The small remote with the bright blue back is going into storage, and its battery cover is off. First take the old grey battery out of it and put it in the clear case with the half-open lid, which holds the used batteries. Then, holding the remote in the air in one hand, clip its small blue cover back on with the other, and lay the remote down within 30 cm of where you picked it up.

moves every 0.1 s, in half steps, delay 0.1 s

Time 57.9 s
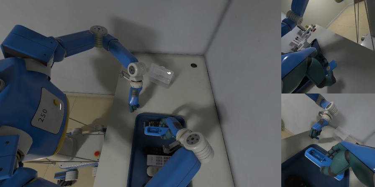C557 R516654297466594501500499600033t516523624i521572625m504571625e471614223 L481669338500600499511501599011t517472607i518436607m506456568e433614423

hold
L507476489
L514454477
L524428463
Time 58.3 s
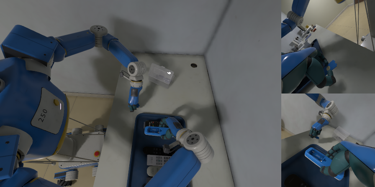C557 R516654297466594501500499600033t516523624i521572625m504571625e471614223 L482668338500600499511501599011t517472607i518436607m506456568e433613423

L528416455e548464467
L532408448500500498500
L534416440501500494500
L535438424504496483500
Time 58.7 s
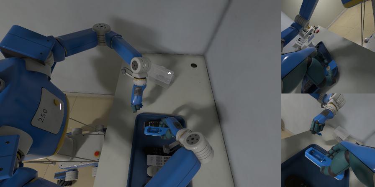C557 R516654297466594501500499600033t516523624i521572625m504571625e471614223 L487653330500600500511500599011t517472607i518436607m506456568e441607417

L539464411509494473500
L538484404510492468500
L542494407508494467500
L546504417505496472500e542488430
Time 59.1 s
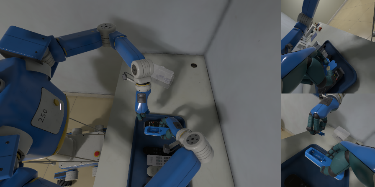C557 R516654297466594501500499600033t516523624i521572625m504571625e471614223 L495645315514599505508494600011t517472607i518436607m506456568e451602406

L548514434502498482500
L542518455
L534518471501498496500
L523512483
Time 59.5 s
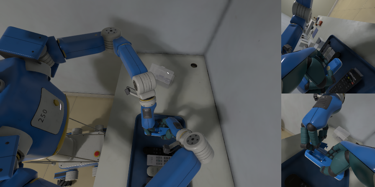C557 R516654297466594501500499600033t516523624i521572625m504571625e471614223 L505647302526596508505491599011t517472607i518436607m506456568e458601394

L513508491
hold
Rt500524493i500486497 L500500500
hold
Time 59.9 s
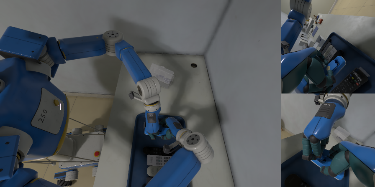C557 R516654297466594501500499600033t516523624i521572625m504571625e471614223 L508650299527596508504490599011t517472607i518436607m506456568e459602391

hold
L498500501
L496504501500498498500
L493508502501498496500
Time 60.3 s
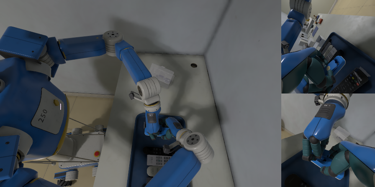C557 R516654297466594501500499600033t514523624i522572625m504571625e471614223 L508650299527596508504490599011t517472607i518436607m506456568e459602390

L493510502
L493508502500498498500
L493506502
L491502502
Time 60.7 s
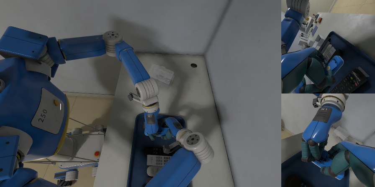C557 R516654297466594501500499600033t514523624i522572625m504571625e471614223 L508652299528595509503490599011t517472607i518436607m506456568e459603391

hold
hold
Rt503524493m500489496 L496498501
hold
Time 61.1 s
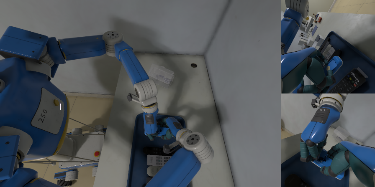C557 R516654297466594501500499600033t514523624i522572625m504571625e471614223 L507653299528595509502490599011t517472607i518436607m506456568e459603392

hold
Lt500498499i500504500
Lt500497501i500503502m500500506
L498496501t500496501i500503502
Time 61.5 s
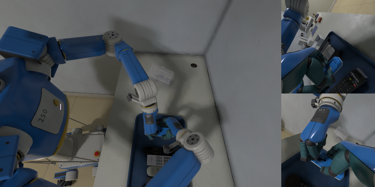C557 R516654297466594501500499600033t515523624i522572625m504571625e471614223 L506653299528595509502490599008t517471606i518439606m506456568e459603392

L496496501t500496501i500504501
Lt501496500i501505500
Lt501496500i501506500
Lt500497500i501505500
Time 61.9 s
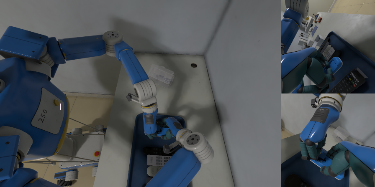C557 R516654297466594501500499600033t515523624i522572625m504571625e471614223 L506653299528595509502490599001t517467607i518443608m506457574e459603392

Lt500497500
L498496501t499511499i498484499
L498492501t499513500i497482499
L498492501499500504500t499511500
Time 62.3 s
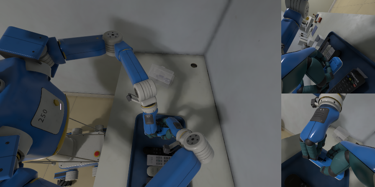C557 R516654297466594501500499600033t515523624i522572625m504571625e471614223 L506653299528595509502489599000t518465607i519445608m506457574e459603392

L500492500495502511500t500505500
L502496500491502520500t500502500i500498500
L506498501489502526500
L506498501489502528500
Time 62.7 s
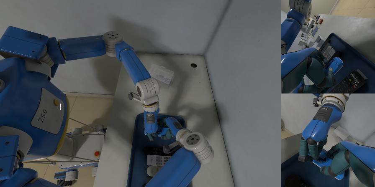C557 R516654297466594501500499600033t515523624i522572625m504571625e471614223 L506652299522597507504492600018t517476606i517430608m506457574e459604391

L504496499490504524500
L502498500494502517500
hold
hold
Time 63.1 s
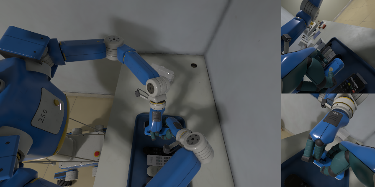C557 R516654297466594501500499600033t515523624i522572625m504571625e471614223 L507652299506600500506500600019t517477607i517430608m506457574e459607388

hold
hold
L498496501
L497496503
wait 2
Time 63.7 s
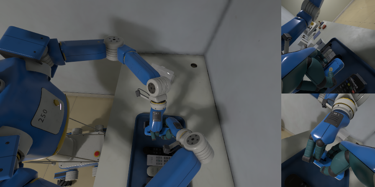C557 R516654297466594501500499600033t515523624i522572625m504571625e471614223 L507652299505600500506500600019t517477607i517430608m506457574e460607388

hold
L495500505500494500500t500499500
L494502509500488500500t500497499i500503499m500500499
L494506509500490498500t500499500i499500500m500499500
L497506503t500498499i500502499m500500499
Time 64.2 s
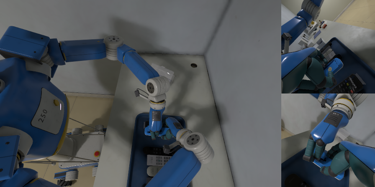C557 R517654297466594501500499600033t515523624i522572625m504571625e471614223 L506652300505600500503499600018t517476606i517430607m506456574e459607389

L498508501t500501500i500500501m500500501
L500506500t500499500i500502500m500501500
Lt500497499i500504499m500500497
Lt500500501i500501500m500500501
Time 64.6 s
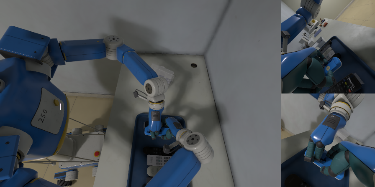C557 R516654297466594501500499600033t515523624i522572625m504571625e471614223 L506654300506600501501499600016t517475606i517431608m506456574e458608390

Li500499500m500500501
Lt500497501i500504501
hold
Lt501495499
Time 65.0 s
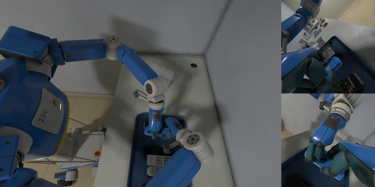C557 R516654297466594501500499600033t515523624i522572625m504571625e471614223 L506654300506600501501499600012t517472607i517435608m506457574e458608390

Lt500500499i500501499
L498498501t501498498i501503498m500500498
Lt501497498m500500497
Lm500500497
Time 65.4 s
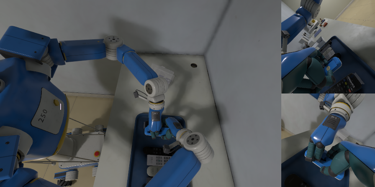C557 R516654297466594501500499600033t515523624i522572625m504571625e471614223 L506654300506600501501499600011t517472606i518435608m506457573e458608390

Lt500496499i501504499m500500497
Lm500500497
Lm500500497
hold
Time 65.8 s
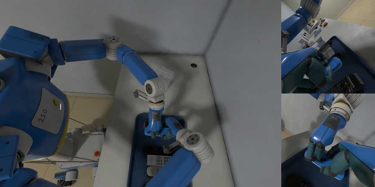C557 R516654297466594501500499600033t515523624i522572625m504571625e471614223 L506655300506600501501499600011t518472607i518435608m506457569e458608390

Li500504498m500499498
hold
hold
L498494501
L498490501m500500501
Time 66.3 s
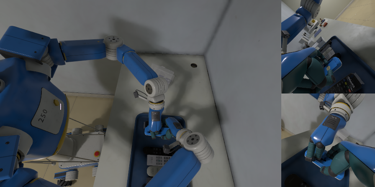C557 R516654297466594501500499600033t515523624i522572625m504571625e471614223 L506655300506600501501499600012t518472607i518435608m506456567e458608390

L498486500502500492500
L499488498504502484500
L497488495506504475500
L498488493507504471500e503476505
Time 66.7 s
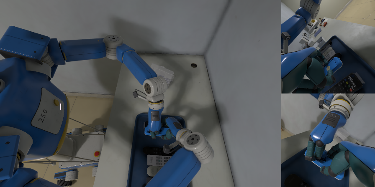C557 R516654297466594501500499600033t515523624i522572625m504571625e471614223 L507653300510599502501498600012t518472607i518435608m506456568e458607391

L498488493507504473500
L497488495507504479500
L499492498506502485500
L498494500503502488500
